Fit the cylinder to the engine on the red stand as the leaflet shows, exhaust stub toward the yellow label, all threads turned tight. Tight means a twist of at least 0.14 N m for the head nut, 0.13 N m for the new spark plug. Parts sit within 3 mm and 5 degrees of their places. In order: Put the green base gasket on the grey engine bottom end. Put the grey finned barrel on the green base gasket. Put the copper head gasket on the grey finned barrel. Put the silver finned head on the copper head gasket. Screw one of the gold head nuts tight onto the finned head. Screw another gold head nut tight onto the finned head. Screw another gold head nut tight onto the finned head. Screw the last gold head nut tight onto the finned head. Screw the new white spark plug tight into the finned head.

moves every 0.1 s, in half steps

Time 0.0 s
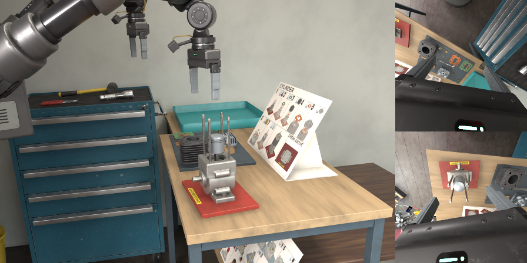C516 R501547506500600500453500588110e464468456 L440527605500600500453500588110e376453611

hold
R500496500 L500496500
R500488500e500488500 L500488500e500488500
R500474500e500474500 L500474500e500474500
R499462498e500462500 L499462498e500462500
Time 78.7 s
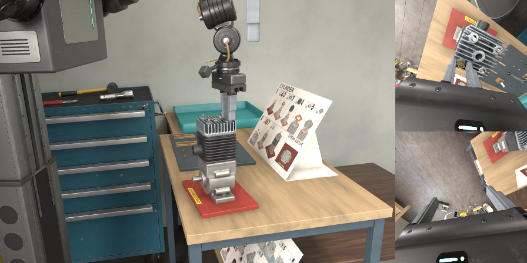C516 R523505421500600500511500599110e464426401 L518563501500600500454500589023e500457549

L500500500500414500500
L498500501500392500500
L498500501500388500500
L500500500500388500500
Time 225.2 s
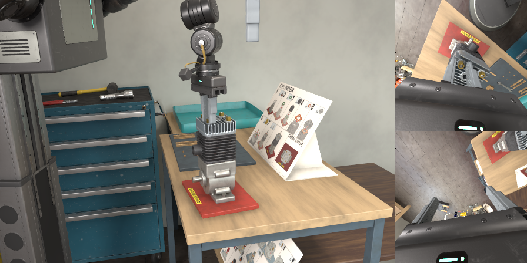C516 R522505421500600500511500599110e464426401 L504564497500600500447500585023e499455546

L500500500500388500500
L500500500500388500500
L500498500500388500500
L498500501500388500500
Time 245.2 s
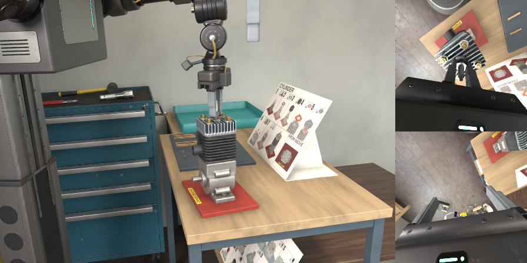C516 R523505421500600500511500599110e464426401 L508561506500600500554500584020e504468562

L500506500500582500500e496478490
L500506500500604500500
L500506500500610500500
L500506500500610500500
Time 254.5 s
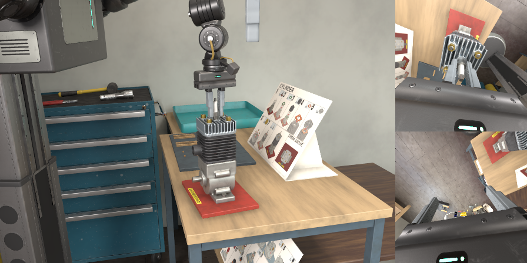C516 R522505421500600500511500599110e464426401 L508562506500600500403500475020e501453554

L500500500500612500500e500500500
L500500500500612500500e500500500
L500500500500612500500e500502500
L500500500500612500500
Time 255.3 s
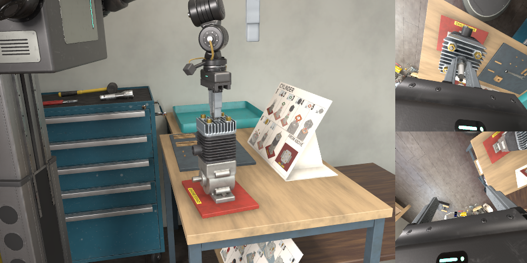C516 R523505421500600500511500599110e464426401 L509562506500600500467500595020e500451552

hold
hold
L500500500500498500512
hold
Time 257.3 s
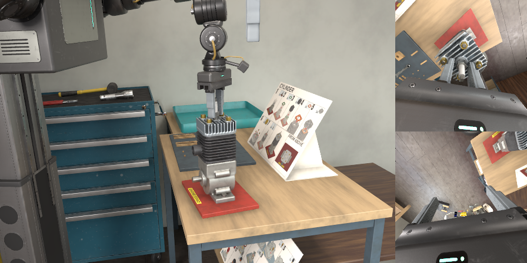C516 R523505421500600500511500599110e464426401 L509562506500600499442499418032e504466561

L499500498500388500500e501516502
L500502500502390499500e501504502
L500500500502388499500
L498500501500386500500e499492498
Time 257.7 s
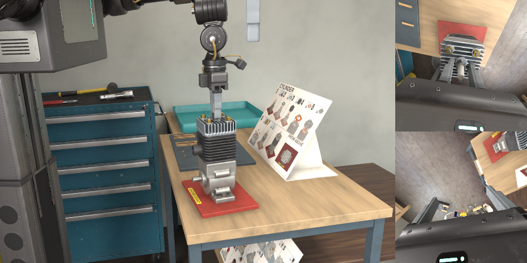C516 R523505421500600500511500599110e464426401 L509562506500600500518500402032e504468561

L498500501500386500500
L500498500500388500500e500496500
L500498500500388500500e500496500
L500500500500388500500e500496500
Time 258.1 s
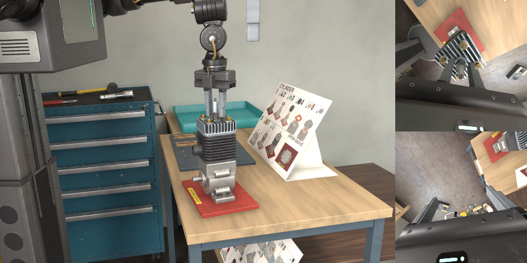C516 R523505421500600500511500599110e464426401 L509562506500600500589500454032e504467561

L500500500500388500500e500496500
L500500500500388500500
L500500500500388500500e500496500
L498500501498388501500
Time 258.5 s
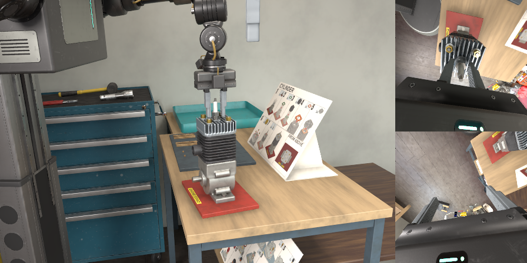C516 R523505421500600500511500599110e464426401 L509562506500600500595500532032e504468561

L500498500500394500500e502508506
L498500501500432500500
L500500500500474500500
hold
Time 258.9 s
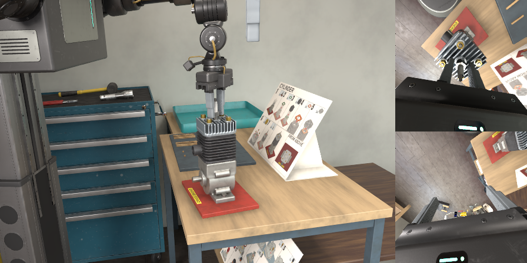C516 R523505421500600500511500599110e464426401 L509562506500600500567500574032e504469562

hold
L500500500500500500485
hold
hold
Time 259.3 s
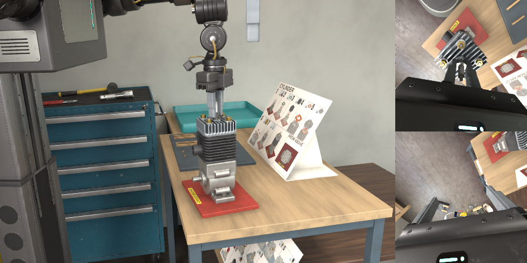C516 R523505421500600500511500599110e464426401 L509562506500600500567500574020e504469562

hold
L500500503500508500500
L500500503500544500500
L500500503500586500500e498478494
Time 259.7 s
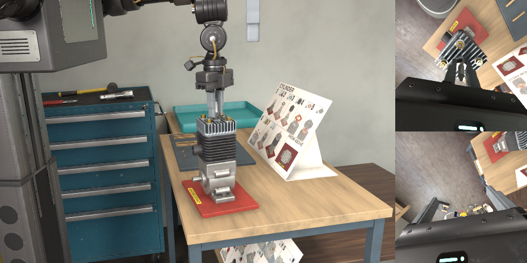C516 R523505421500600500511500599110e464426401 L509562506500600500576500566020e504469562

L500500503500608500500
L501500502500614500500
L501500502500614500500e494470487
L501500502500612500500
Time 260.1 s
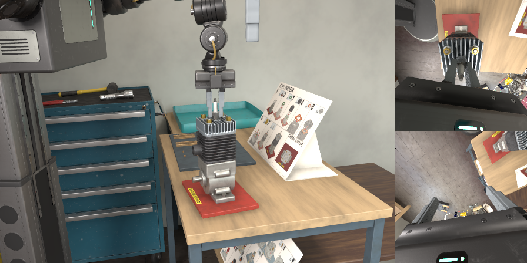C516 R522505421500600500511500599110e464426401 L508562506500600500600500493020e504464560

L501500502500612500500
L501500502502612499500
L501500502499614498500
L501500502499614498500e491470484
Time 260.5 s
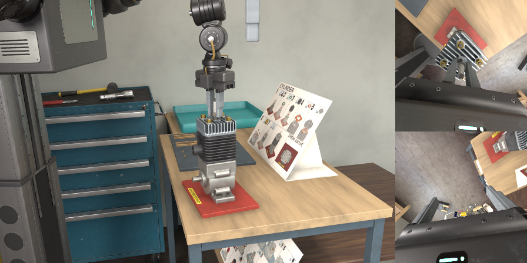C516 R522505421500600500511500599110e464426402 L508562506499600500564500423020e502459558

L501500502500612500500
L501500502502612499500
L501500502499612498500
L503500500499612498500e497492497
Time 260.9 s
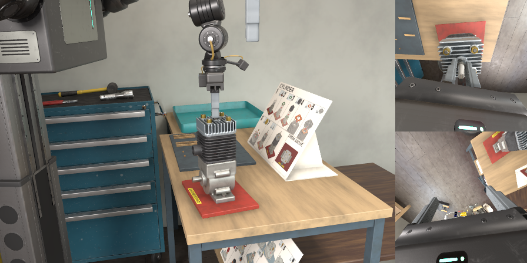C516 R522505421500600500511500599110e464426401 L508562506499600500489500401020e501454554

L503500500499614498500e500500500
L503500500500612500500e500500500
L503500500500612500500e501502502
L503500500499612498500
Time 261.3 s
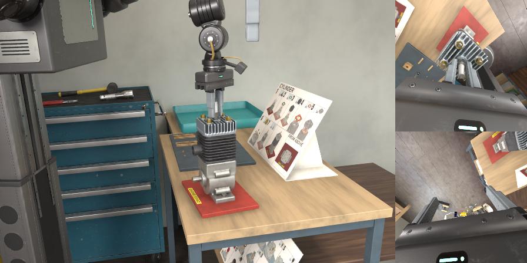C516 R522505421500600500511500599110e464426401 L508562506500600500420500439020e501454554

L502500499499612498500e500500500
L502500499500612500500e500502500
L502500499500612500500e501504502
L502500499499612498500e500500500
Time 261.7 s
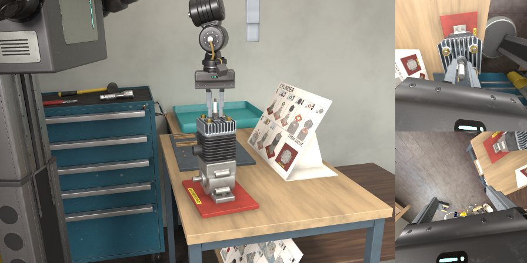C516 R523505421500600500511500599110e464426401 L509562506500600500401500515020e501453554

L500500500500614500500e501500504
L500500500500612500500
L500500500500612500500
L500500500500604500500
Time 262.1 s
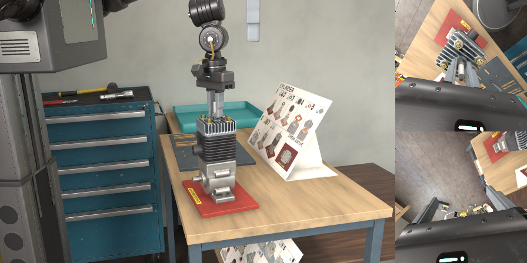C516 R523505421500600500511500599110e464426401 L509562506500600500443500582020e500452553

L500500500500568500500
hold
hold
hold
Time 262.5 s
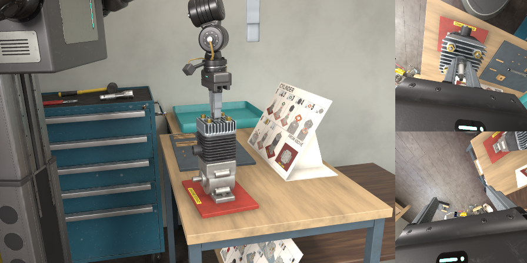C516 R523505421500600500511500599110e464426401 L509562506500600500469500595020e499450552

L500500500500500500512
hold
hold
hold
hold
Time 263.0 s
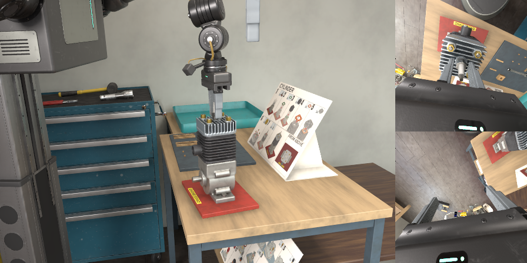C516 R523505421500600500511500599110e464426401 L509562506500600500469500595032e499450552

hold
L498500501500476500500
L498500501500434500500
L500500500500402500500
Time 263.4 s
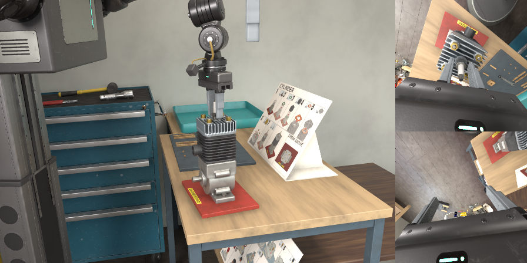C516 R522505421500600500511500599110e464426401 L508562506500600500442500582032e500452553

L500500500500388500500
L500500500500388500500
L500500500500388500500
L500500500500388500500
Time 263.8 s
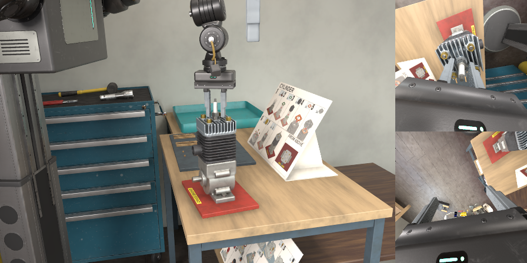C516 R523505421500600500511500599110e464426401 L509562506500600500401500515032e502457557

L500500500500388500500
L500500500500388500500
L500500500500388500500
L498500501500388500500
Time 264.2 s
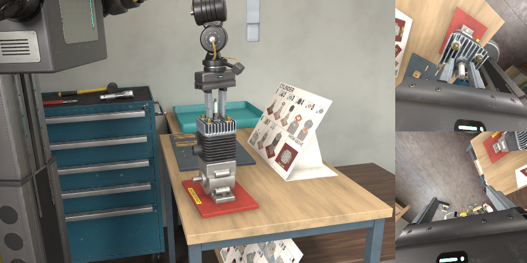C516 R523505421500600500511500599110e464426401 L509562506500600500420499439032e504463560

L500500500500388500500e504522507
L500500500500388500500
L499500498502388499500
L497500500500386500500e500506500
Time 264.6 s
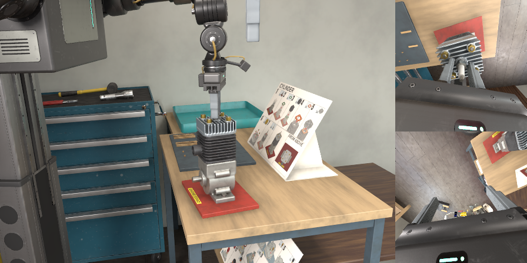C516 R523505421500600500511500599110e464426401 L509562506500600500489500401032e504468562

L500500500500388500500
L500500500500388500500e500498500
L500500500500388500500e499494496
L500500500500388500500
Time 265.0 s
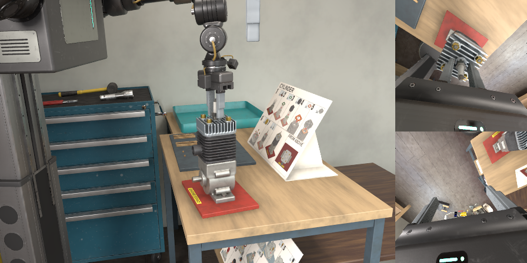C516 R523505421500600500511500599110e464426401 L509562506500600500564500423032e504468561

L498498501501388502500e500496500
L498500501501388502500
L500500500500388500500e500494500
L500500500500388500500e500496500
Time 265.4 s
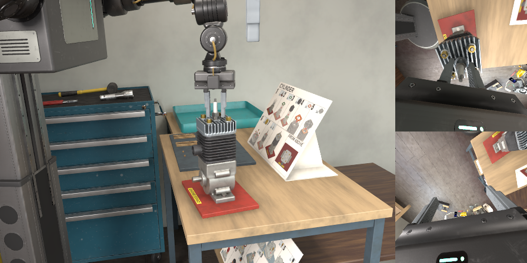C516 R523505421500600500511500599110e464426401 L509562506500600500600500493032e504468561

L500498500500388500500e500498500
L497500500500388500500e500500500
L500500500500388500500
L500500500500412500500
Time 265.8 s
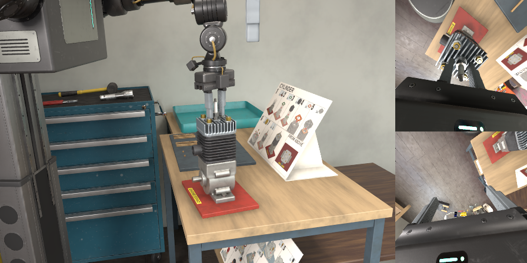C516 R523505421500600500511500599110e464426401 L509562506500600500581500559032e504469561

L500500500500454500500
hold
hold
L500500500500500500485
hold
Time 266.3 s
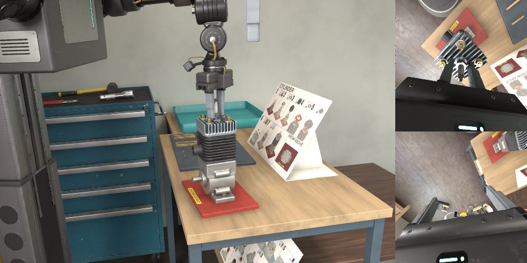C516 R523505421500600500511500599110e464426401 L509562506500600500567500574032e504470562

hold
hold
L500500503500508500500
L500500503500546500500e499482498
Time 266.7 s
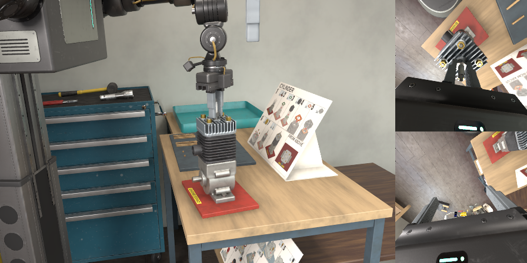C516 R523505421500600500511500599110e464426401 L509562506500600500568500573020e505470562

L500500503500586500500
L500500503500608500500
L500500503500612500500
L501500502500614500500e495472488
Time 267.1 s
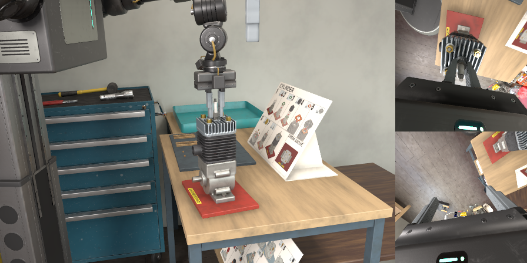C516 R522505421500600500512500599110e464426401 L509562506500600500599500513020e504466561

L501500502500614500500
L501500502500612500500
L501500502500612500500e493470485
L501500502500612500500
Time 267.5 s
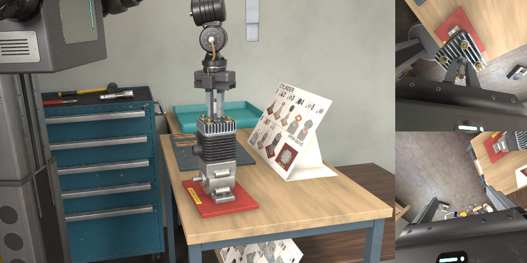C516 R522505421500600500511500599110e464426401 L508562506500600500584500446020e503460558

L501500502500612500500
L501500502500612500500
L501500502499612498500e490472482
L501500502499614498500e494482490
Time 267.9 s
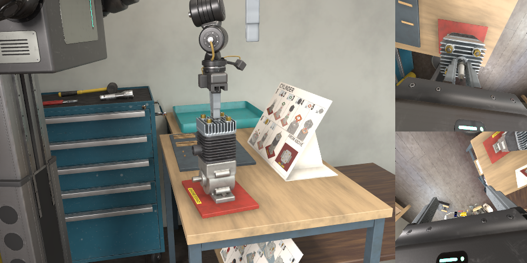C516 R522505421500600500511500599110e464426401 L508562506500600500509500400020e501455555

L503500500500612500500
L503500500500612500500e500500500
L503500500499612498500e501502502
L503500500499612498500e502504506
